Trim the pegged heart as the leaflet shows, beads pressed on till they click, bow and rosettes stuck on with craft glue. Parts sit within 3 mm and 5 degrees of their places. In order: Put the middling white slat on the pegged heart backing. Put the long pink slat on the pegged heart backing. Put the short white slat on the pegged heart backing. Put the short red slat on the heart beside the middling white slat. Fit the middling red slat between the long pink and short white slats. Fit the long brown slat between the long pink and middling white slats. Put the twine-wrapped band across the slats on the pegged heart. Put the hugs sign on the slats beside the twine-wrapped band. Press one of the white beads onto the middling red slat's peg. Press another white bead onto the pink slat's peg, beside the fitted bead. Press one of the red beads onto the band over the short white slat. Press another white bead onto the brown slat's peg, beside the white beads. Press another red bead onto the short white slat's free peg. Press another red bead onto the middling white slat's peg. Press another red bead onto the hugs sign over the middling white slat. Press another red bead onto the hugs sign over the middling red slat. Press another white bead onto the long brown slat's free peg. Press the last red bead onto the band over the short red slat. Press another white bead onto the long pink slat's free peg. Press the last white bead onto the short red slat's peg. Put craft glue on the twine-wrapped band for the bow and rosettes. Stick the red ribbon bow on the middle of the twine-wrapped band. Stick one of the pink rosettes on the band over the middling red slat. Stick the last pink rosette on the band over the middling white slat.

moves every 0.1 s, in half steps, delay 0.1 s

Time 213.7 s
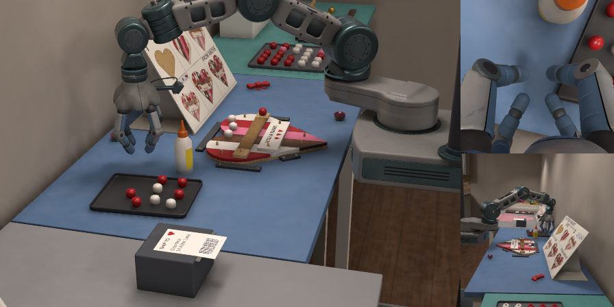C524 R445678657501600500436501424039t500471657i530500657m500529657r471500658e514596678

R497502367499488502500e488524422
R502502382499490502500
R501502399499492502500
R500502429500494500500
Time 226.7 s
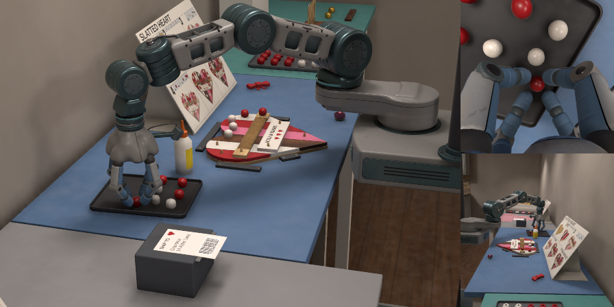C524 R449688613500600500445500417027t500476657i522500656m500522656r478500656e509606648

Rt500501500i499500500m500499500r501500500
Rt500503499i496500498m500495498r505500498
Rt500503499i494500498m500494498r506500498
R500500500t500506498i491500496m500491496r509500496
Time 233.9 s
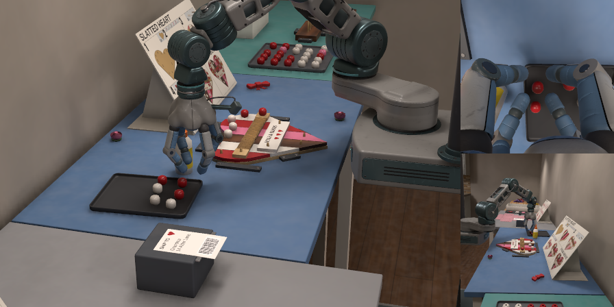C524 R477678635501600500418501443040t500470657i529500658m500529657r471500657e533585671

R479500504
hold
hold
hold
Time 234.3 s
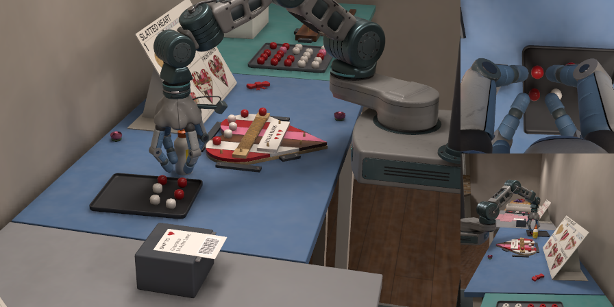C524 R471678636501600500419500441040t500470657i529500658m500529657r471500657e529587670

R503510499t500505500i494500500m500495500r505500500
R503520499
R501532498r505500500
R501536498i497500499m500498499r503500499
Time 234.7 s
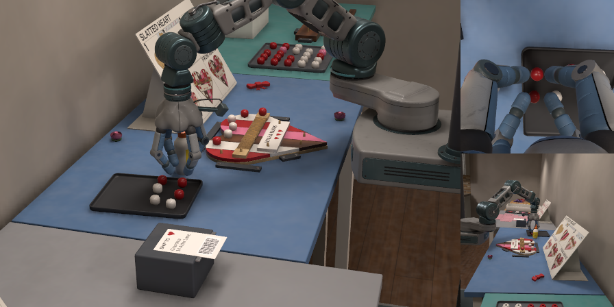C524 R472680636500600500419500441033t500474657i526500658m500526657r474500658e529587670

R501532498t500504498i492500497m500493497r507500497
R501522498t500502500i496500499m500497499r503500499
R501512498t500504498i493500497m500493497r507500497
R500504496t500506497i491500495m500491496r509500496
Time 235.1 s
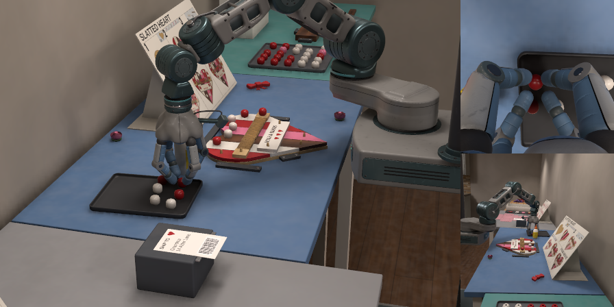C524 R472687635500600500419500441025t500478656i520500656m500521656r480500656e527590669

R499506497t500498501i504500502m500504502r497500502
R500510500t500497502i507500503m500505503
R501510503i504500502m500505502r496500502
Ri504500502m500503502r496500502
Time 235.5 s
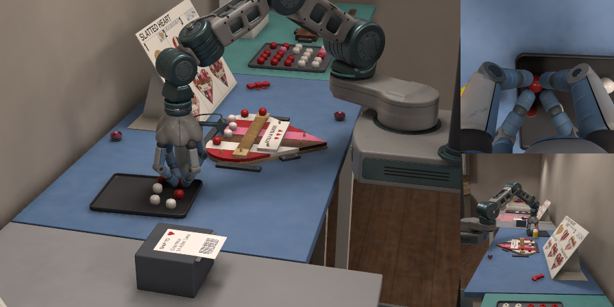C524 R472688635500600500419500441023t500478657i519500656m500520656r481500656e527591668

Ri502500501r498500501
Rt500504500i497500501m500497501r503500501
Rr505500500
Rt500504500i495500500m500495500
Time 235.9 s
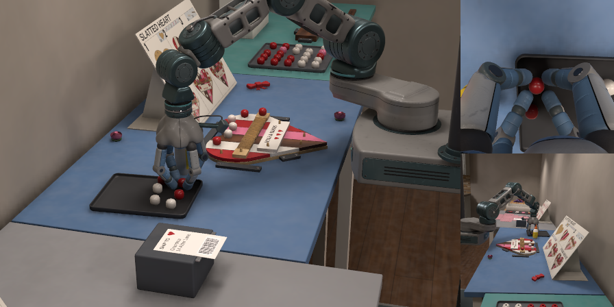C524 R472689635500600500419500441024t500479657i521500658m500522658r479500658e527591668

Rt500505500i494500500m500495500r506500500
Rt500502500i499500500m500495500r501500500
Rt500502499i495500498m500496498r504500498
Rt500505497i490500495m500491495r510500495
Rt500508495i485500492m500487492r515500492
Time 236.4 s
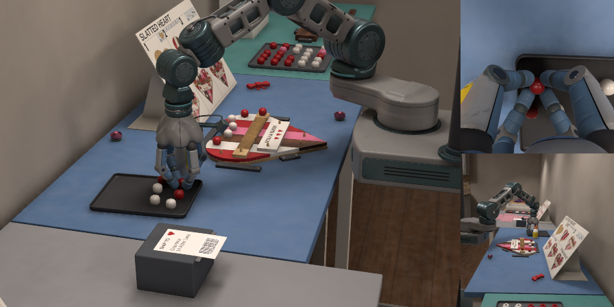C524 R472689635500600500419500441018t500481658i519500659m500518658r481500658e527591668

Rt500508496i485500492m500487493
hold
hold
R500486500
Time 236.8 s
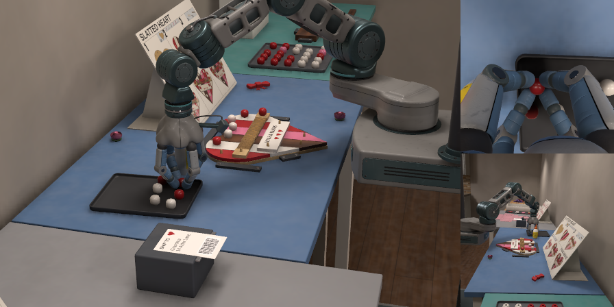C524 R472689635500600500419500441016t500482657i517500658m500517657r483500657e527591668

R502470501e513492510
R517450505
R540440512
R577446522
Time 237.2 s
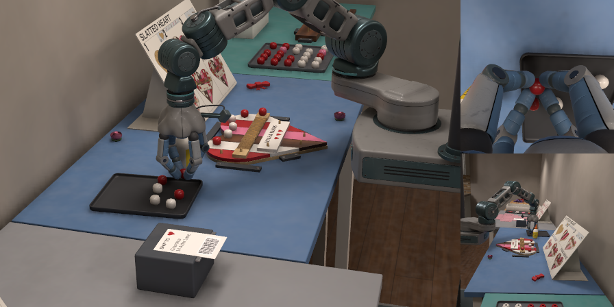C524 R474681636500600500419500441016t500482657i517500658m500517657r483500657e530588670

R607458534
R621466548
R619474558
R608486575
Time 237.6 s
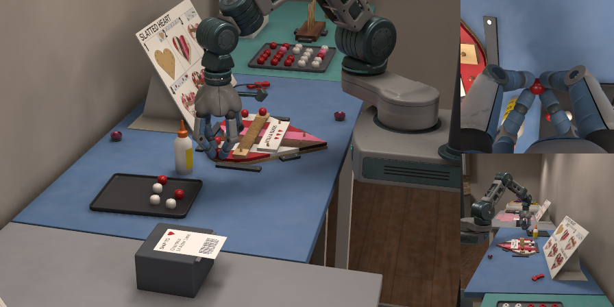C524 R496673644499600500419499441016t500482657i517500658m500517657r483500657e547576679

R595498592
R580510607
R565518612e568486555
R551520604
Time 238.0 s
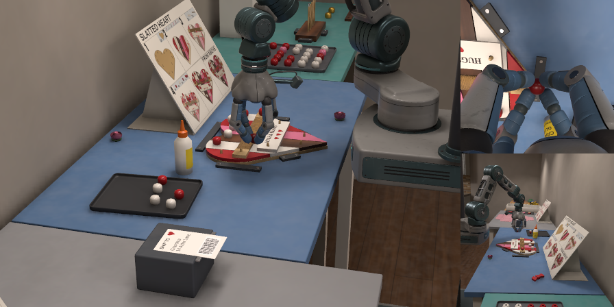C524 R515673663499600500419499441016t500482657i517500658m500517657r483500657e565568691

R541520587
R523524555
R510526523
R502518505
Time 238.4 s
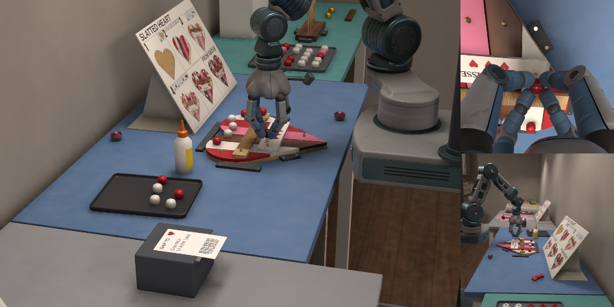C524 R522678678500600499419499441016t500482657i517500658m500517657r483500657e574567699

R500506500
hold
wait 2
R500502500
R501506498
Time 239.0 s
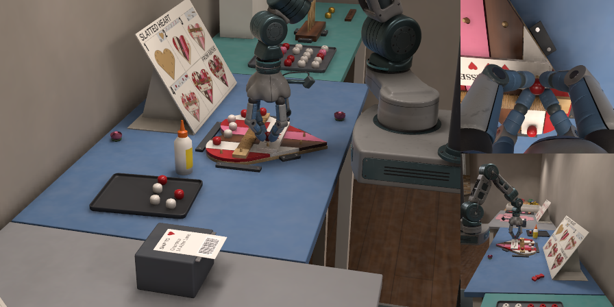C524 R522679679500600500419500441016t500482657i517500658m500517657r483500657e573567698

R501508498
R501510498
R500510500
R500508500
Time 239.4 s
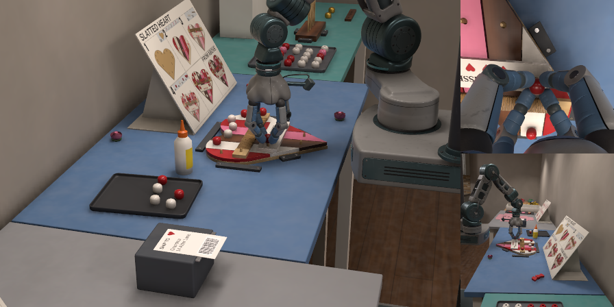C524 R522681678500600500419500441016t500482657i517500658m500517657r483500657e572567698

R500506500
hold
hold
hold
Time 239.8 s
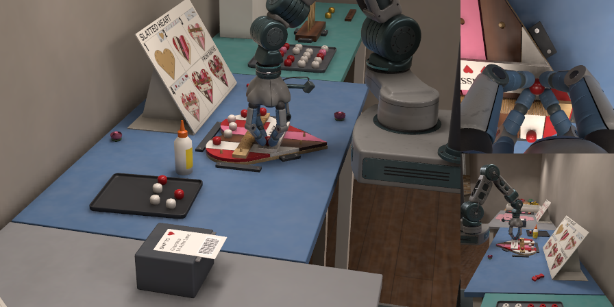C524 R522682678500600500419500441016t500482657i517500658m500517657r483500657e571568698

R500506500t500510495i482499490m500483491r519499490
R500514500t500511495i480499489m500482490r520499489
R500516500i480499489r520499489
R500516500i481499489r520499489
hold
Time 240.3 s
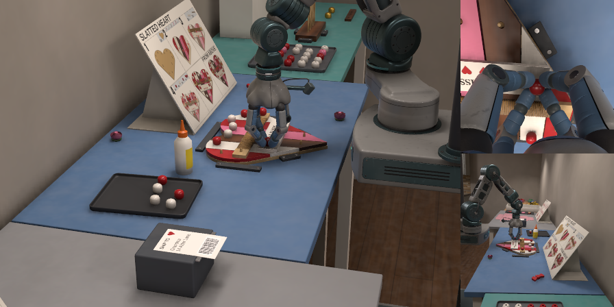C524 R522683678500600500419500441015t500483656i517500657m500517657r483500657e570568697

hold
R500506500
R500498500t500508496i485500493m500486493r515500493
Rt500503499i495500498m500495498r505500498
R500498500t500499500i501500500m500501500r499500500
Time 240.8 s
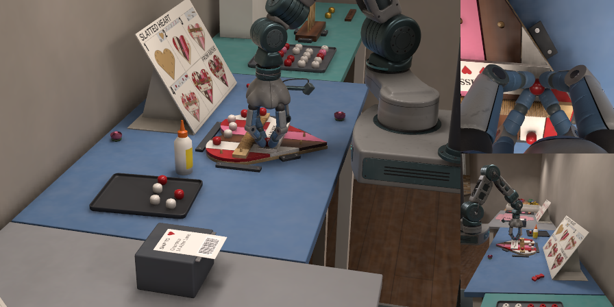C524 R522683679500600500419500441015t500482657i517500657m500517657r483500657e570568698

Rt500497500i503500500m500503500r497500500
Rt500495499i504500499m500504499r496500499
hold
Rt500498500i503500500m500503500r496500500
Rt500499501i503500500m500503500
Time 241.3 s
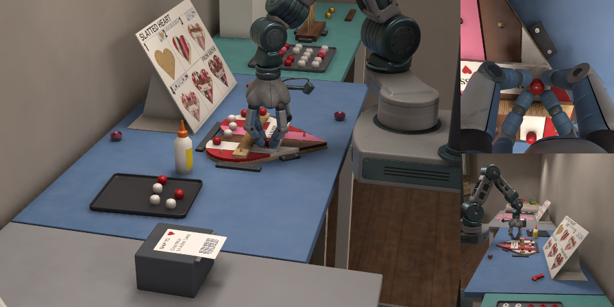C524 R522683678500600500419500441024t500478656i521500657m500521656r479500657e571568698

R500498500t500499501m500503501
R500488500t500499501
R498476495t500494500i506500500m500506500r494500500
R479468477t500494500m500506500
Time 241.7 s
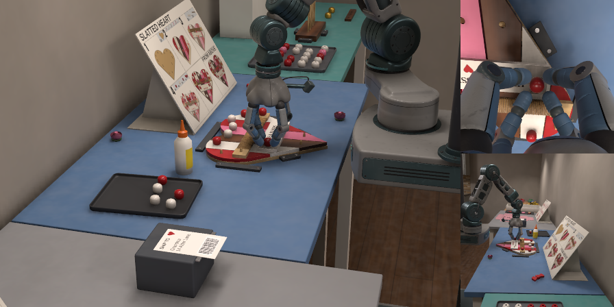C524 R522681678500600500419500441029t500476657i524500657m500524657r476500657e571568698

R457464452
R433470426
R420478410
R413486400
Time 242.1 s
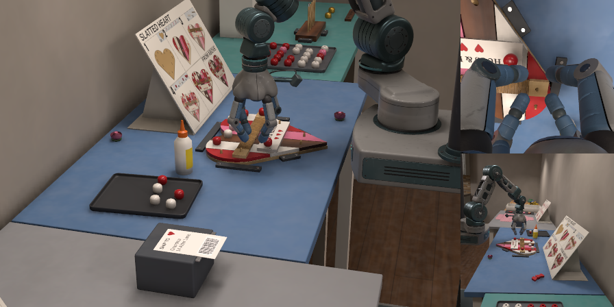C524 R512675667500600500419500441040t500470657i529500657m500529657r471500657e567568695

R411490400e421538440
R411498400
R413506400
R411514400
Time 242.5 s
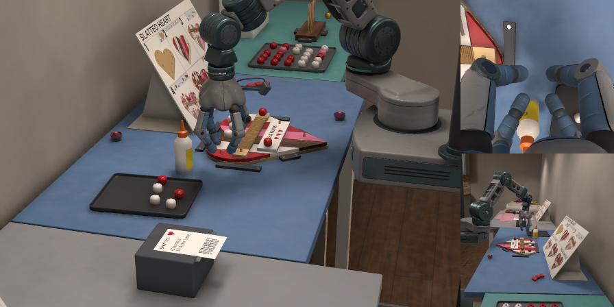C524 R493673646501600500419501441040t500470657i529500657m500530657r471500657e549575683

R414520403
R424520416
R436518429
R454514449
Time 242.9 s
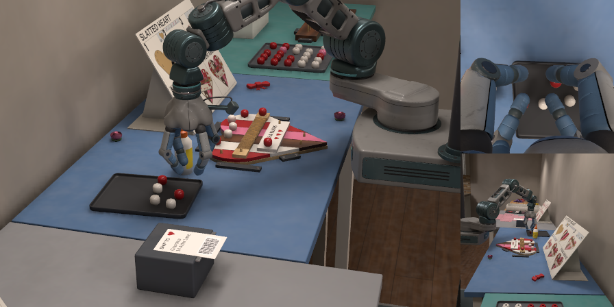C524 R476677627501600500419501441040t500470657i529500657m500530657r471500657e532585668

R471508469
R488504487
R497502497
hold
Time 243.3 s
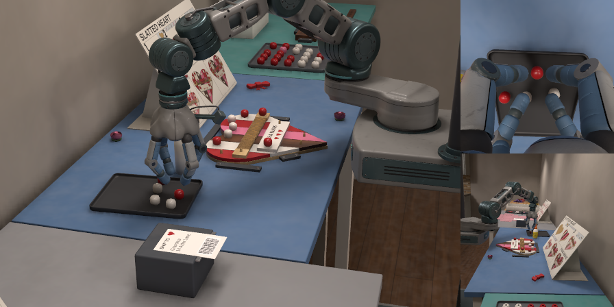C524 R471678621501600500419501441040t500470657i529500657m500530657r471500657e526590661

hold
hold
R500512500t500504500i496500500m500496500r505500500
R502526501
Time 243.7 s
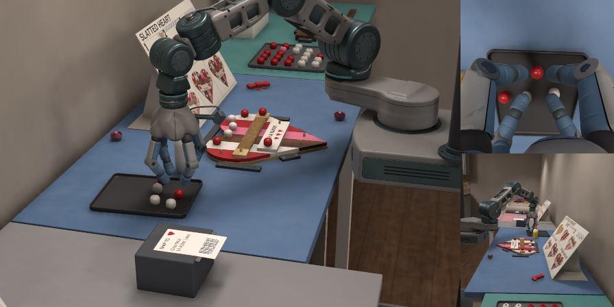C524 R471678621500600500419500441040t500470657i529500657m500530657r471500657e526590661

R502536501t500504500
R501540503t500501499r502500499
R502536501t500504499i493500498m500493498r507500498
R500526500t500501500i499500500m500499500r502500500
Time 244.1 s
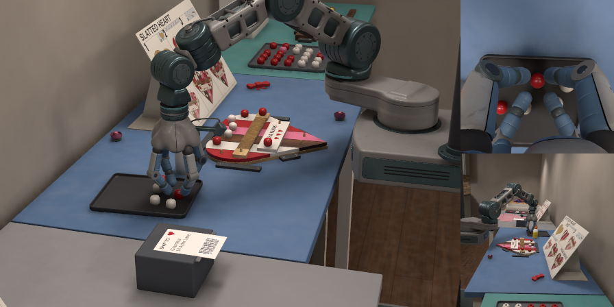C524 R471686622500600500419500441032t500475657i525500657m500526657r476500657e525592660

R500514500t500503499i494500498m500494498r506500498
Rt500498501i502500501m500502501r497500501e503506503
Rt500499501
Rt500502502i499500502m500498502r502500502
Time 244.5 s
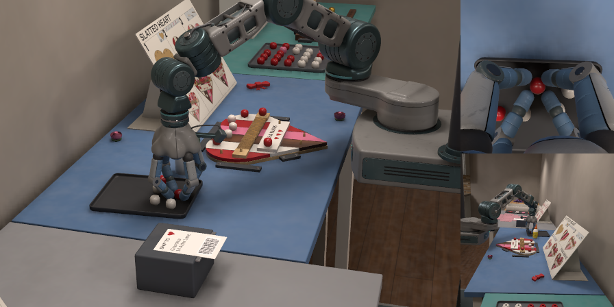C524 R471689622500600500419500441027t500476657i522500656m500522656r479500656e524594660

Rt500504501i497500501m500497501r503500501
Rt500505500m500496500r504500500
Rt500506500i495500500m500495500r505500500
Rt500506500i495500500m500495500r505500500
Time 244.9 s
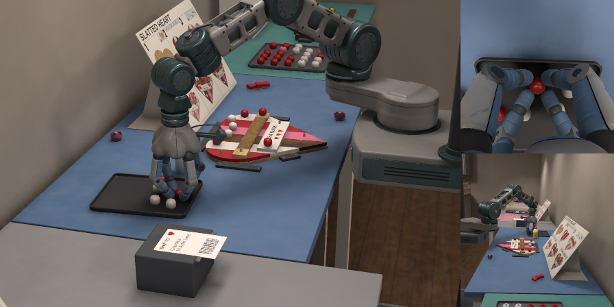C524 R471689622500600500419500441022t500480658i520500658m500520657r481500657e525594660

Rt500506500i495500500m500495500r505500500
Rt500503498i496500498m500496498r504500498
Rt500506496i491500495m500491495r509500495
Rt500509494i486500492m500486492r514500492
Ri486500492
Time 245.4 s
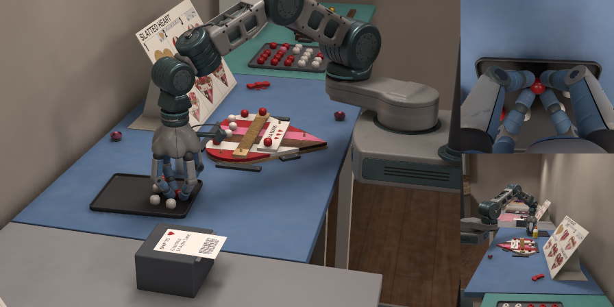C524 R471689622500600500419500441017t500482658i518500658m500518658r483500658e525594660

hold
Ri487500493
hold
hold
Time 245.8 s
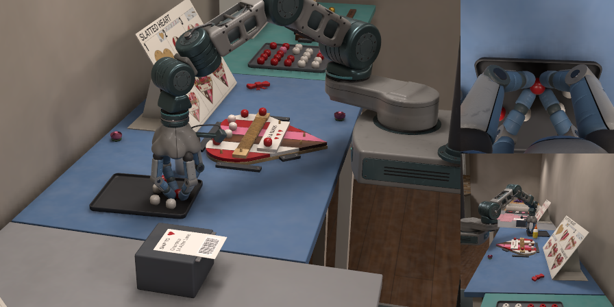C524 R471689622500600500419500441016t500483657i518500657m500517657r483500657e525594660

R500486500
R503472503
R516452515
R533444530
